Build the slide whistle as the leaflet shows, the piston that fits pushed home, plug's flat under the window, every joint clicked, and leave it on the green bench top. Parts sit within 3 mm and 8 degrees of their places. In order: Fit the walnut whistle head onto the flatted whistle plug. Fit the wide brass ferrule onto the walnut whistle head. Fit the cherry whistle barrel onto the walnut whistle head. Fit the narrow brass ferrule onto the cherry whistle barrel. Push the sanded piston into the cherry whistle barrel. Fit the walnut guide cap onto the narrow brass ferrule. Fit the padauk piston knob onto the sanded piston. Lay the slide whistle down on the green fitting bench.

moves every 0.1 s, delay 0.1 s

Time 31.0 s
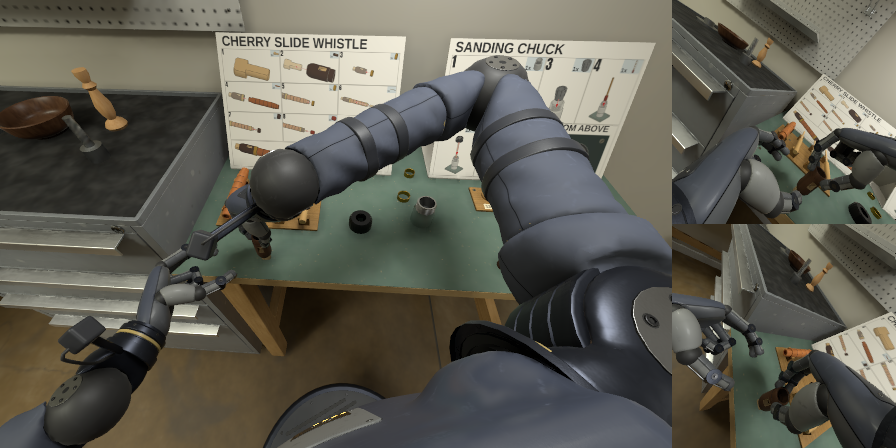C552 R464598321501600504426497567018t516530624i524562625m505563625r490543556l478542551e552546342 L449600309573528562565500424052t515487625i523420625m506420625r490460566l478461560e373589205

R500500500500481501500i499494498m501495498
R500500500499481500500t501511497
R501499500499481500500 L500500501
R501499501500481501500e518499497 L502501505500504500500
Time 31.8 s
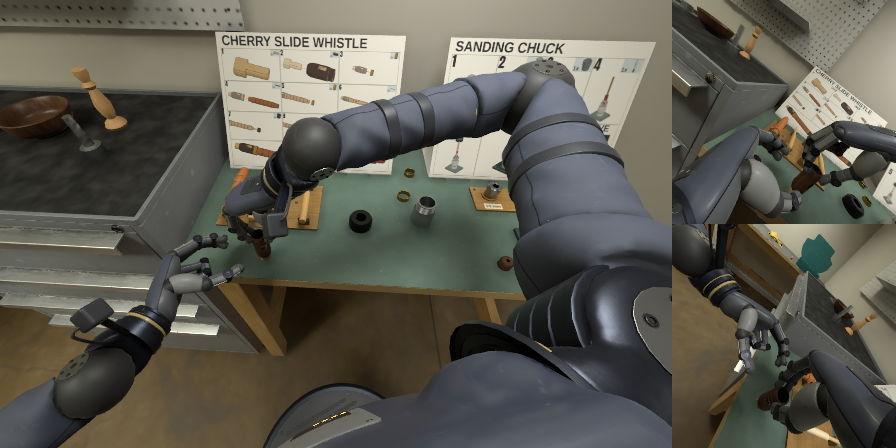C552 R465597321497600503401496516018t515529624i524562625m506563625r490543556l478542551e567546340 L453601313579527554557500418052t515487625i523420625m506420625r490460566l478461560e373589209

R501500501500482500500 L520507514
R501500500500481500500 L516506510e507511519
R501500500500481500500 L510504506
R500500500500481501500 L504501503
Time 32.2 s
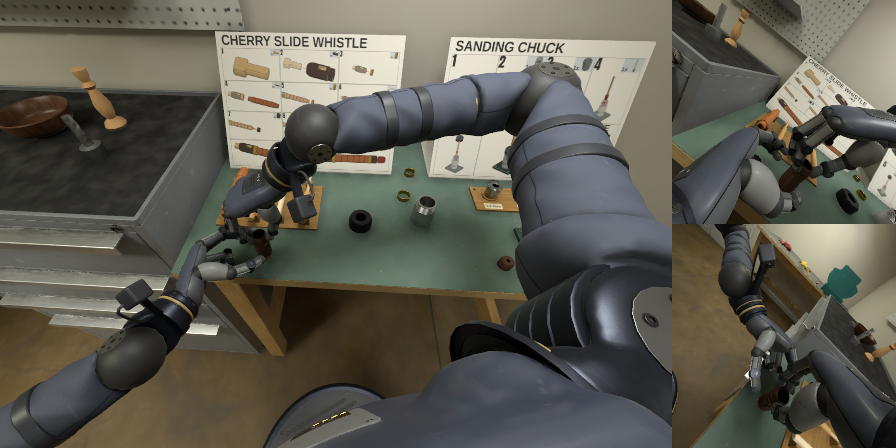C552 R465597321496600503401497488018t515529624i524562625m506563625r490543556l478542551e569546340 L460603319581527552554500416052t515487625i523420625m506420625r490460566l478461560e376594219

R500500500499482501500e497503500
R500502500500486500500 Le500500500
R500504500500490500500
hold
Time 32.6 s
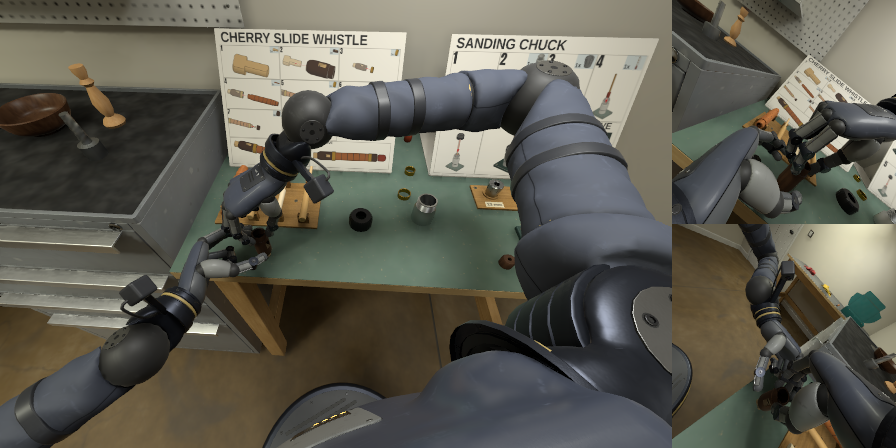C552 R465597321495600501406496465018t515529624i524562625m506563625r490543556l478542551e568547340 L461603319581528552554500416052t515487625i523420625m506420625r490460566l478461560e376595220

R501503500
hold
hold
hold
Rt502511498i499495499 L504501502t500491500i500508500m500508500
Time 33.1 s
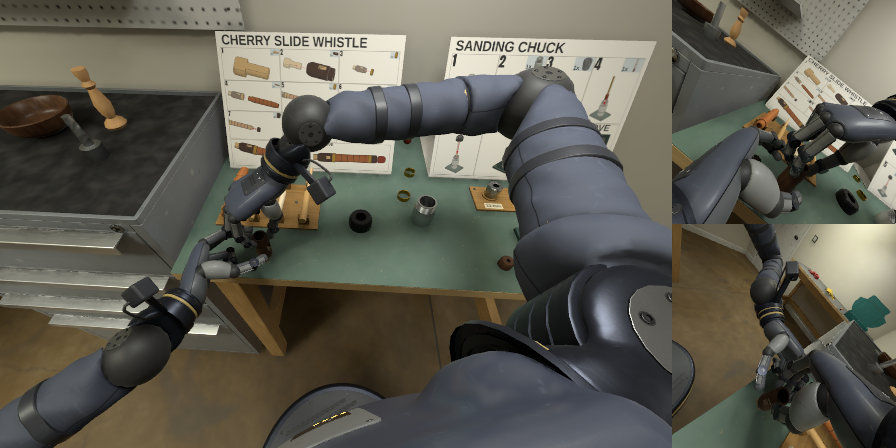C552 R465598321495600501407496463018t515529624i524562625m506563625r490543556l478542551e568548340 L461603319581528552554500416052t515487625i523420625m506420625r490460566l478461560e377595220

L507502504t500488500i500512500m500512500
L508503504t500488500i500512500m500512500
L505502503t500499500i500501500m501500500
L502501502t501494498i500502499m500502499r500500498l500500499
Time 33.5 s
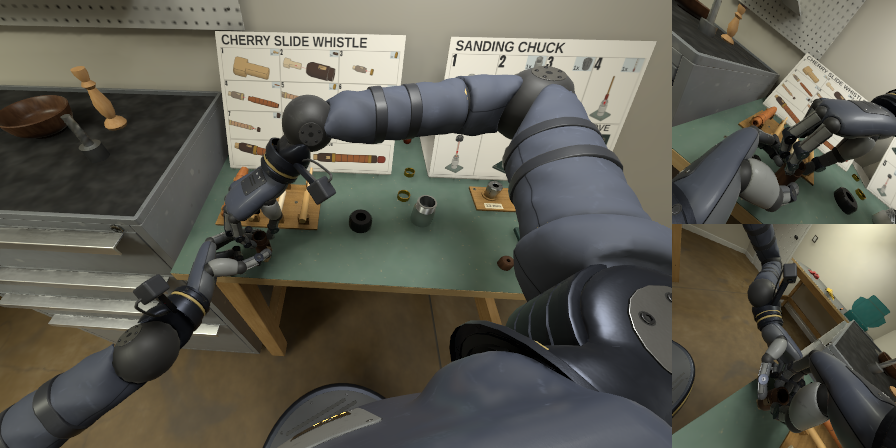C552 R465598321495600501407496463018t515529625i524562626m506563625r490543556l478542551e568548340 L464604320581528552554500416029t515475625i523432625m506432625r490460566l478461560e378597222

Lt501490498i500504499m500503499r500500497l501500497
Lt501489498m500506499r500500497
Lr500500497l501499497
Lt501491498i499504499m500504499r500500497
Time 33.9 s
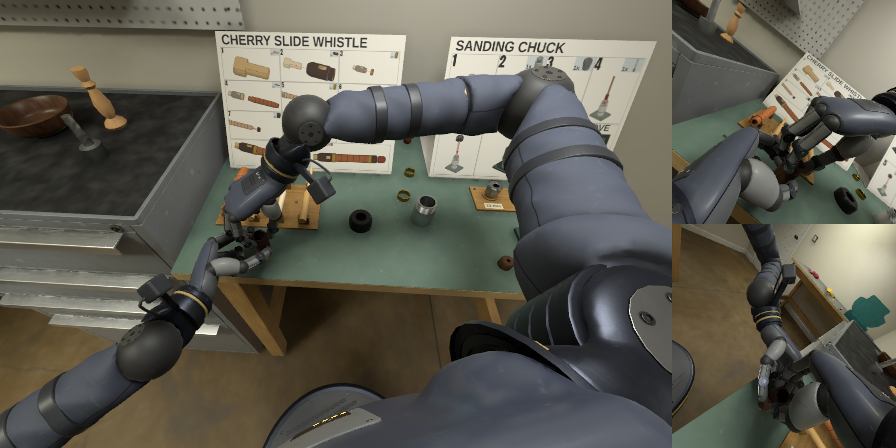C552 R465598321495600501407496463018t515530625i524562626m506564625r490543556l478542551e568548340 L464604321581528552554500416025t515473624i524434625m506433625r490460563l479460557e379597223

Lr500500497l500500498
Lr500500497l500500498
Li500503500l500500498
Lr500499497l500499498
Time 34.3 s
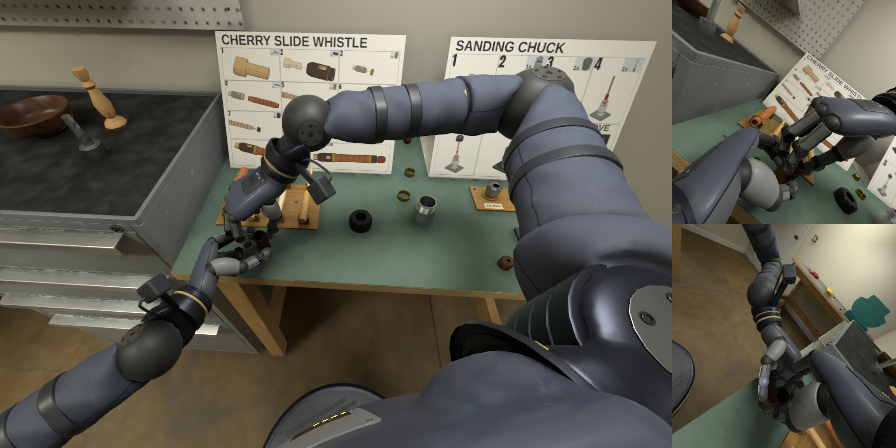C552 R465598321495600501407496463018t515530625i524562626m506564625r490543556l478542551e568548340 L464604321581528552554500416025t515473624i523434625m506433625r490460559l479460554e379597223

Ll500499498
Rt501508498i499496499m500495498
Rt500503499i500499499m500498499 Lt501490498r499499499l500499498
Rt500499500i500501500m500501500
Rt500498500i500502500m500502500
Rt500497500i500504500m500504500 Lr500499499
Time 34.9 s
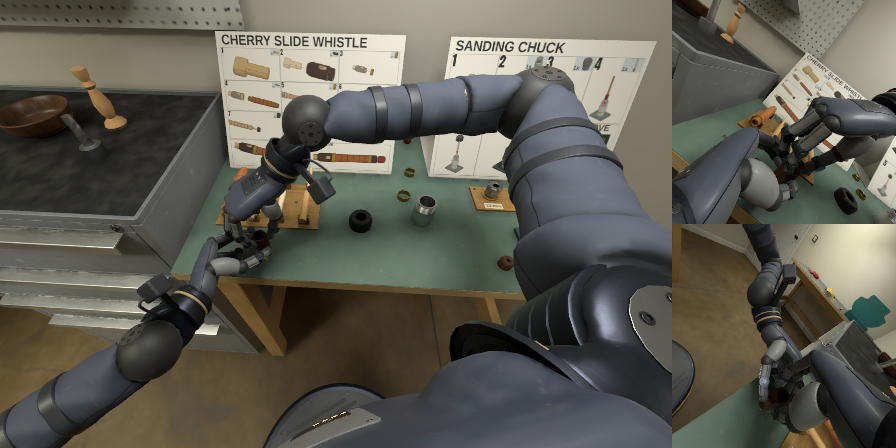C552 R465598321495600501407496463020t515528625i524563625m506564625r490543556l478542551e568548340 L464604321581528552554500416024t515473624i523434625m506433625r490458557l478458551e379597223

Rt501496500i500505500m500504500
Rt501489500i500512500m500512500r500498504l501498502
Rt500488500i500513500m500512500r500499503l500499503
Rr500498507l500498506
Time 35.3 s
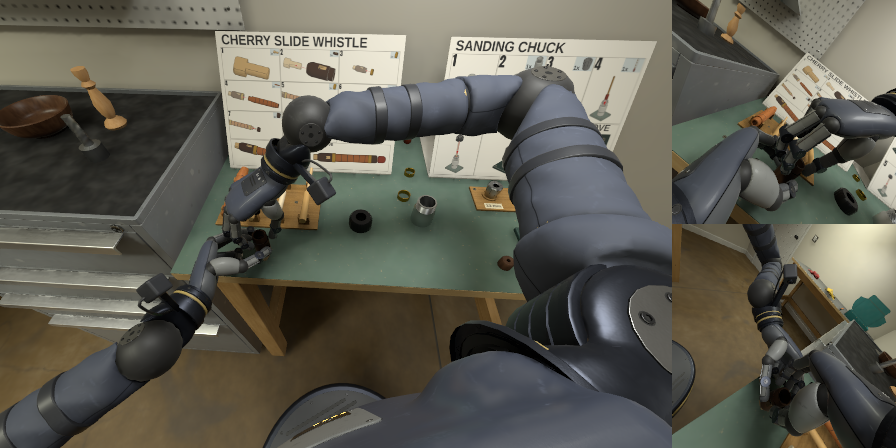C552 R465599321495600501407496463032t515523625i524570626m506571626r490543557l478541552e568548340 L464604321581528552554500416024t515473624i524434625m506433625r490458556l478458551e379597223

Rt500496500r500500504
Rr500500504l500500503
Rr500500502l501500502
Rr500500502
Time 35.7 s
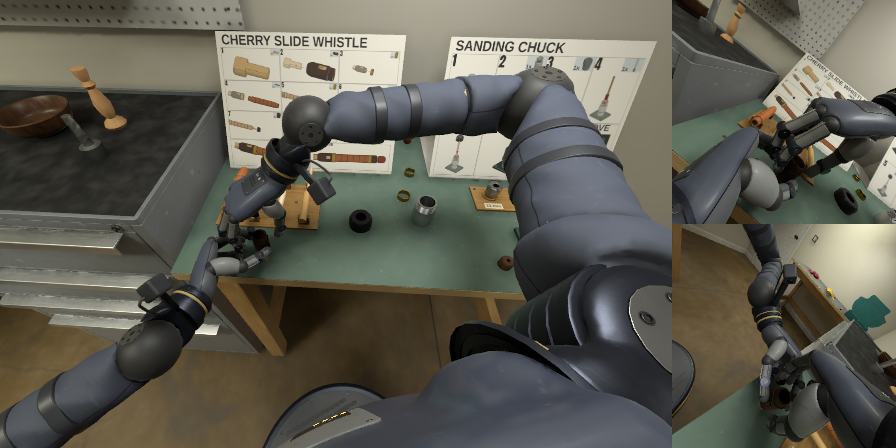C552 R465598321495600501407496463050t515514625i524579625m506580625r490541563l478540558e568548340 L464604321581528552554500416024t515473624i524434625m506433625r490458556l478458551e379597223

hold
R500497500r500499501l500500501
R502486501r500499501
R505474503
R517469509500503499500
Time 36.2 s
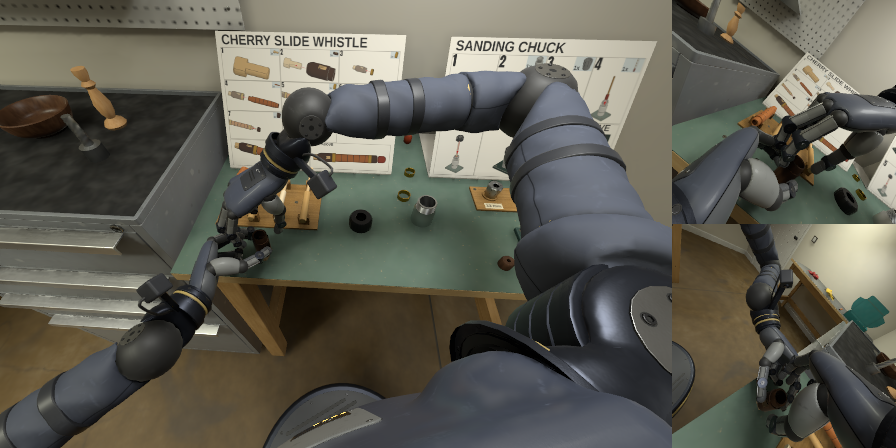C552 R466594321495600501407496463050t515514625i524579625m506580625r490540565l479539559e568547340 L464604321581528552554500416024t515473624i524434625m506433625r490458556l478458551e379597223

R530470516500506499500
R538472521500508499500
R541475522499508499500
R540481522499508499500
